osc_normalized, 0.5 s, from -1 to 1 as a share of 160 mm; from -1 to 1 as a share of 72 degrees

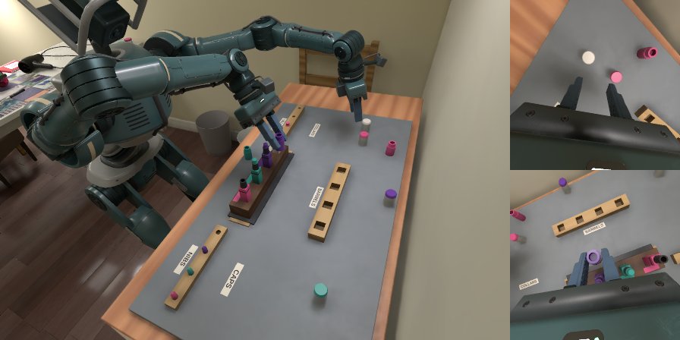R 505 20 160, 55 -10 -83, -17 -98 0, 24. L 642 292 100, 19 11 -98, 44 -90 -1, 43. Base. Camera 752 -512 604, -39 63 -67, 89 43 -11

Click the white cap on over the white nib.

[-0.241, 0.080, -0.033, 0.000, -0.004, -0.050, 0.78, 0.168, 0.239, -0.128, 0.009, -0.025, 0.043, 0.21, 0.000, 0.000, 0.000]
